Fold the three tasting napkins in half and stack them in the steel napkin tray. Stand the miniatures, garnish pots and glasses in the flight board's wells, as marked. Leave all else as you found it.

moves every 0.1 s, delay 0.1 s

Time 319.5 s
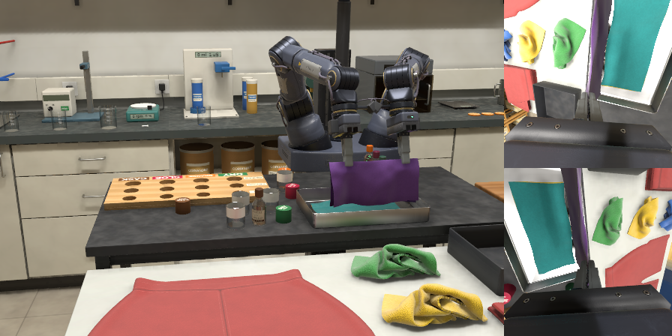C516 R563599589505594466512466407002e528531680 L602599595505594466488534593002e630542688

R491512496 L491512497
R495507498 L495507498
R498503500 L498503500
hold
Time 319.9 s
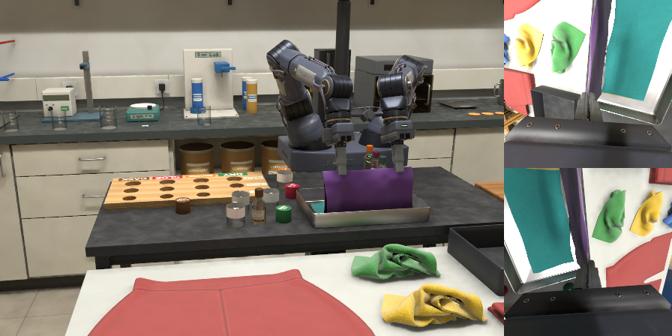C516 R560603588504594466512465407002e527533679 L599603593505594466488534593002e627546686

hold
hold
hold
hold
hold
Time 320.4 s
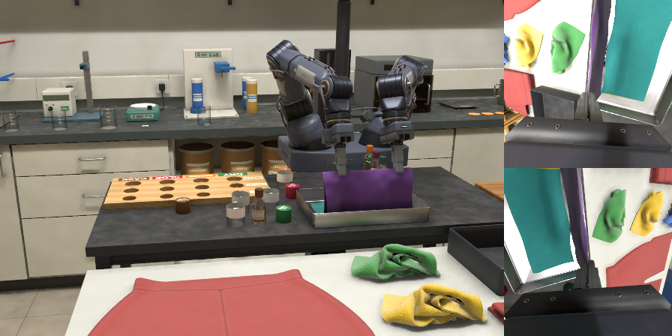C516 R560603588504594466512465407002e527533679 L599603593505594466488534593002e627546686

R501504500 L501504500499500500500
R501509498499500500500 L501509498
R501512498 L502512498498500500500
R500510501498500500500 L501511500
R500507507497500499500 L500508507497500500500
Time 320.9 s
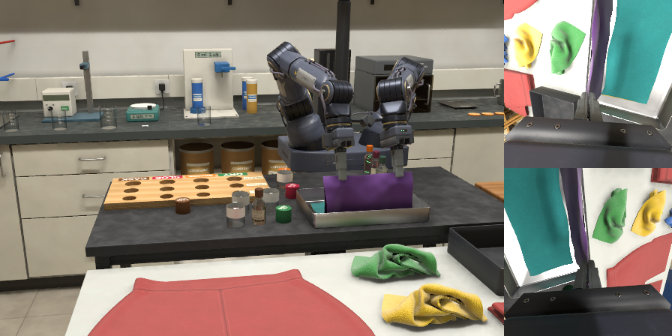C516 R560607587504594465512465407002e527535678 L599607592505594465488535593002e627547686

R499505513497500499500 L499506513497500500500
R498505518497500500500 L499504518496500500500
R498505520496500500500 L499505521497500500500
R499506519496500499500 L499505520497500500500
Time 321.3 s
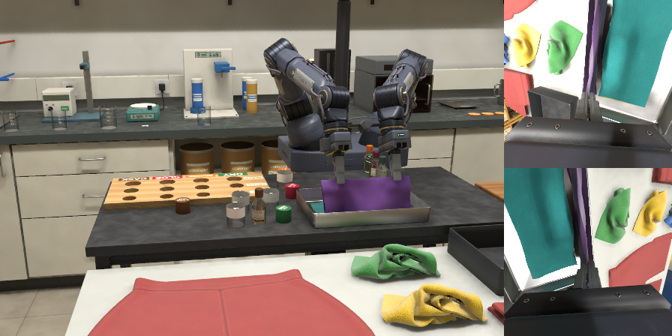C516 R559610592505592461512460409002e524529683 L599610597505592460488540591002e630537690

R499507518497500499500 L498507518497500500500
R499508516497500500500 L499508517497500499500
R498507516497500500500 L499508516497500499500
R499508516497500500500e496495506 L498508515497500500500
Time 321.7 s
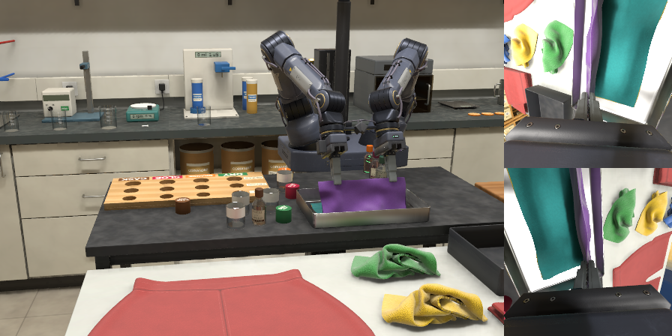C516 R558614599506590456512456411002e522525687 L598614605506590456488544589002e630531695

R499508515497500500500 L499509515497500500500
R499510515497500499500 L499509515497500500500
R499509514497500499500 L499510515497500499500
R499511514497500500500 L499511514496500499500
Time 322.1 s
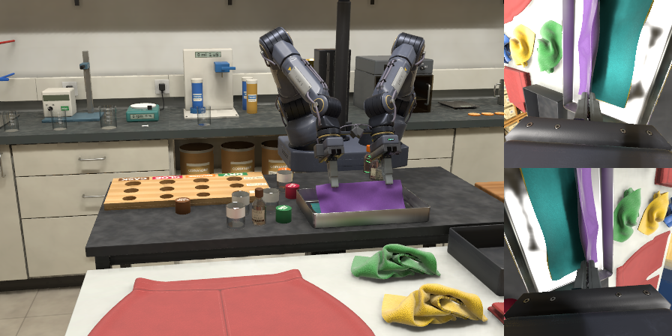C516 R558618605507588452511452413002e521522690 L597618611506588453488548587002e628527698

R499512514496500500500 L499511514496500500500
R499511513496500500500 L499511513497500500500
R499510512497500500500 L499511512497500499500
R499512511497500500500 L499512511497500499500
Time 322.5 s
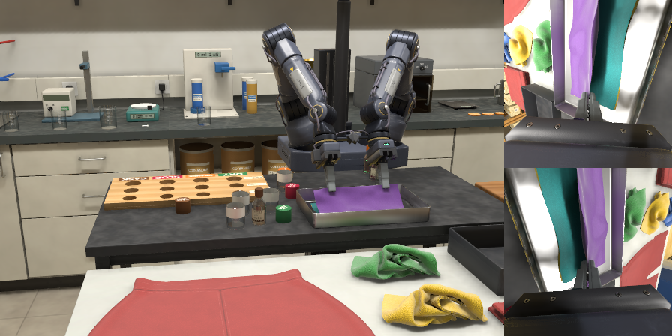C516 R557623610507585448511447416002e525520692 L597623616506585448489552584002e623525701

R499513510497500500500 L499512511497500500500
R500511510497500500500 L500511510497500500500
R500510509497500500500e526497499 L500511510
R500509509e512501497 L500509508498500500500
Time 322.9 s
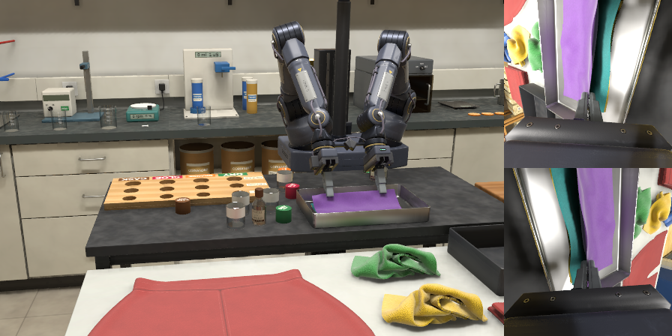C516 R557628614507583444511444418002e535518692 L596628620507583445489556582002e616525703

R499507507499501500500e496504496 L500507506498500500500
R499503504e492504497
R500501501e496503498 L500501502
Re500501499
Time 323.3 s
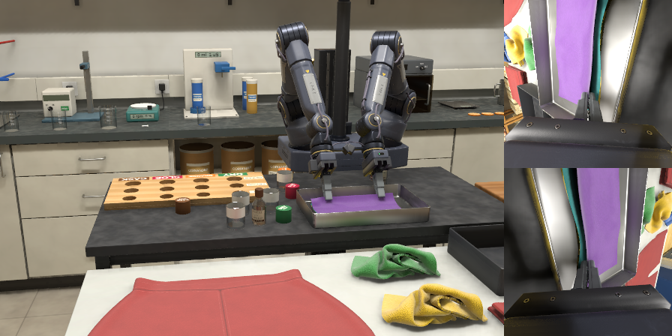C516 R556631616507582443510443419002e534519691 L596631622507582443489557581002e613526705

R501499501499500500500
hold
hold
hold
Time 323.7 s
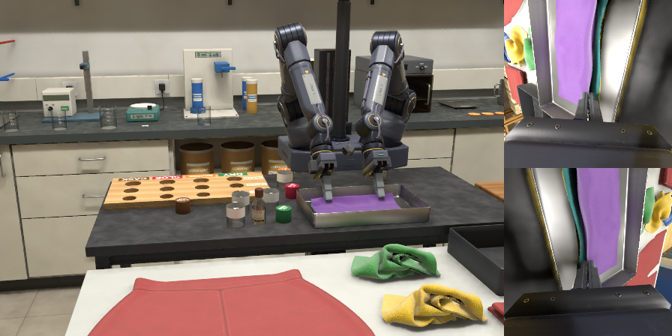C516 R556631616507582443510442419002e532519691 L596631622507582443489557581002e613526705

R501499501500500500516 L501499501500500500516
hold
hold
hold
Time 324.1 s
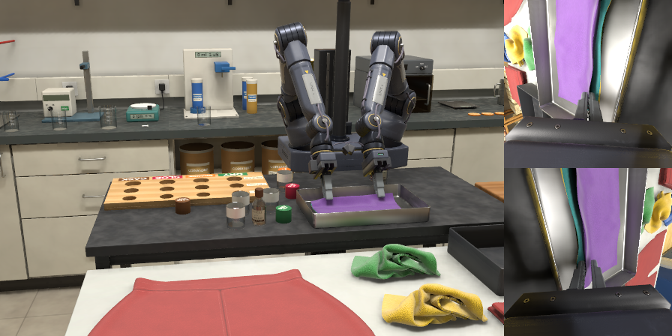C516 R556631616507582443510442419018e533519691 L596631622507582443489557581007e613526704

hold
hold
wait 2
R500499501500500500489 L501499501500500500489
R500498503 L500498503
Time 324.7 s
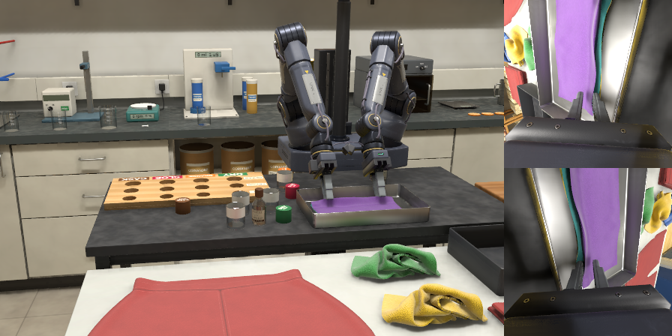C516 R556631616507582443510442419018e533519691 L596631622507582443489557581018e613526704

R500497505500500500493 L500496505499500500492
R500494507e503495504 L500494507
R500492508500500500512e504493507 L500492508
R500489508e504492509 L500489508500500500509
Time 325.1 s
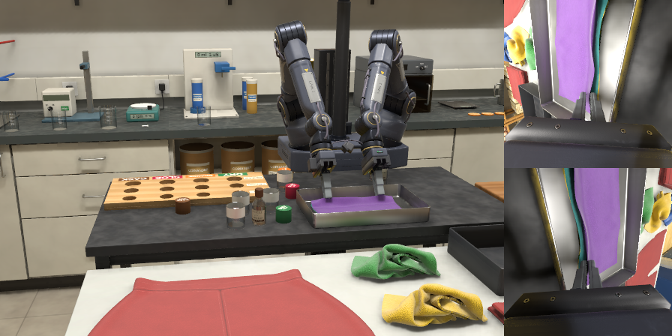C516 R556629618507582443510443419009e533517693 L595629624507582443489558581005e612523707

R499489508500500500513e505491510 L500488507500500500517
R500488507e508491510 L500488506501500500500
R501488505501500500500e506492510 L501487505502500500500
R501487504502500501505e494495508 L501487504502500501506
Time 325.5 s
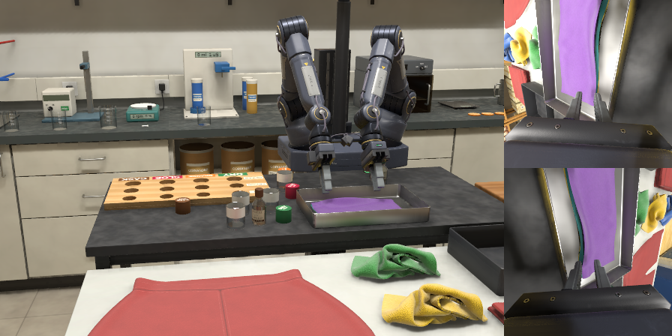C516 R556624621507582444510443418022e535513698 L595624626507583444489557582022e616520709

R501483504504500501500e474498507 L502483504504500501500
R501477505508500501503e464501508 L502477506508500501500
R502476506510500501500 L503475506509500501500
R503480507509499501500 L503480505508500501500
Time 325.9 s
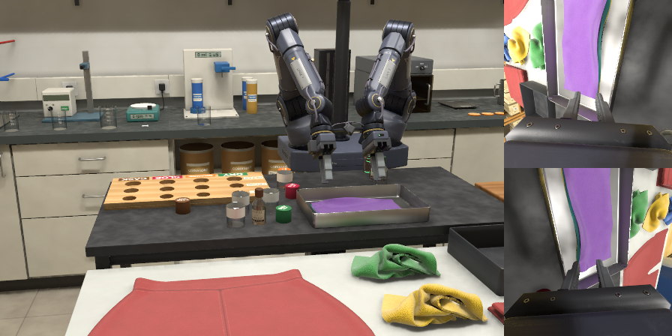C516 R556616622506587452511451413030e524512702 L596615628506587452489549587028e627517709

R503487504505499501500 L502487504506500501500
R501494502 L501494502503500501503
R501498501501500500500
hold
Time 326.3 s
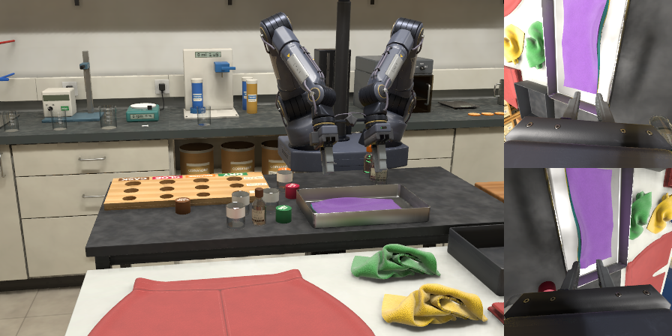C516 R556612623506590456512456411030e521512703 L596612629505590457488543589029e631516708

hold
hold
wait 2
R498498502500503499500 L501497502500497500500
R496496503500506498503 L502495504500494501503
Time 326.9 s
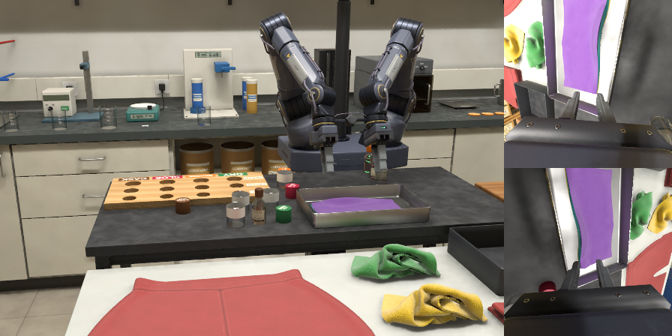C516 R556612623506590457510456411030e521512703 L596612629506590457487543589031e631516708

R493494504501508497500 L502493506500492503500
R492493505501509497504 L503492507501491504506
R490493505502510497500 L503492508501490504500
R489493506502512496500 L503491510501488504503
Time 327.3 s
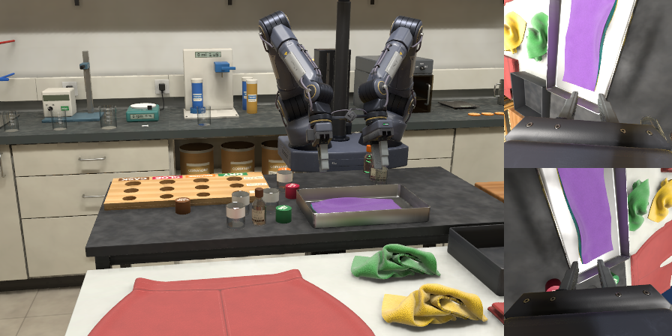C516 R552610625504591458496458409034e520511706 L597609631507591459473542587037e631514711

R487492506502513495500 L503491511501487504500
R485492507502513495504 L504491512502486504503
R484492507502514495500 L504491513502486505500
R484491507502515495503 L504491514502485505503
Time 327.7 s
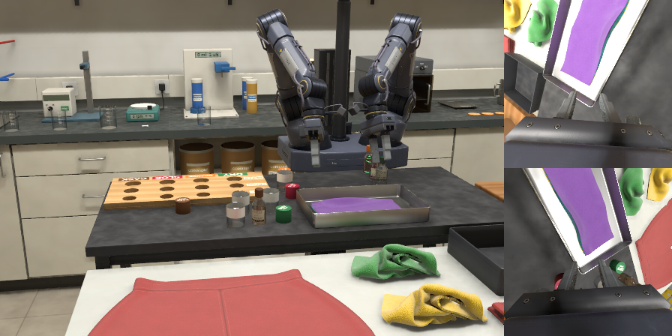C516 R546607627503592460475462411038e518509710 L599605636509592462453537580043e631511714

R483492508502515495500 L504493515502485505500
R482492508503515495500 L504493515501485505500
R483493508503514495500 L504494515501485505500
R483493508502514495504 L504495516502485505504
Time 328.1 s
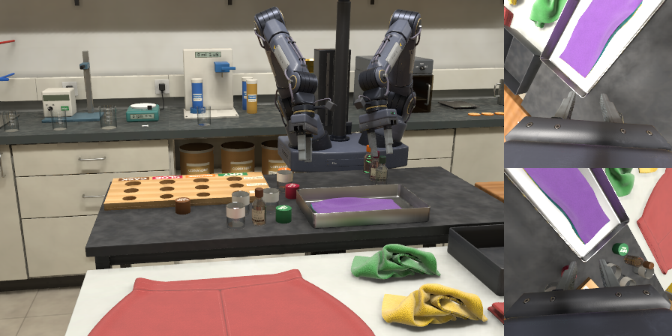C516 R538604630501593463453468418041e516507715 L600603642510594466433531568046e632509719

R482494508502514496500 L504496516502486505500
R481494509502514496500 L504498517502486505500
R481494509502514495500 L504499518501485505500
R480494509503515495505 L504500522501485505504
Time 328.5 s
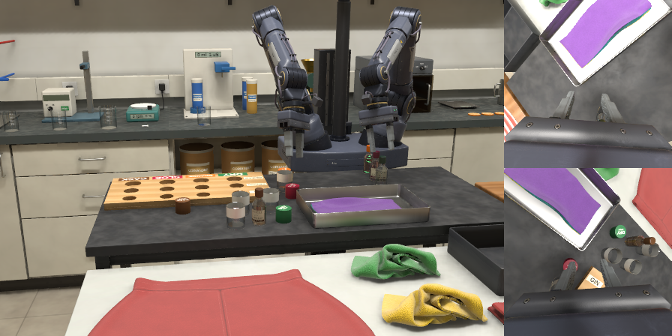C516 R530602633500594466435474429045e515506719 L601602649510595471418524552050e633506723

R477495510503516495500 L505500526502484506500
R475495510502517494500 L505500529502483506500
R474495511503518494500 L505500531502482506500
R473495511503518494505 L505500533502482506504
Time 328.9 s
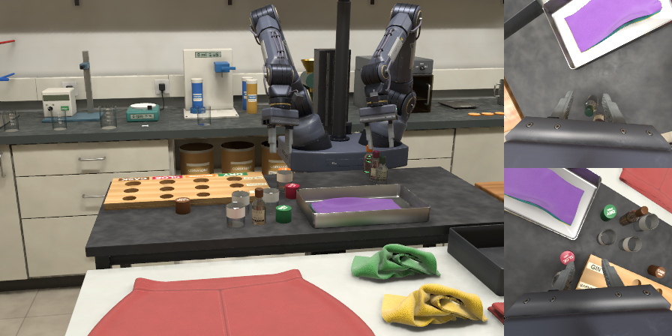C516 R519600637500595470417483447050e513505723 L603602661508597475406515531054e635503730

R472495511503518494500 L506501534502482506500
R471495512502517494500 L506501534502483506500
R472496512502515495500 L505501532502484506500
R472496512502515495504 L505501531502485505500
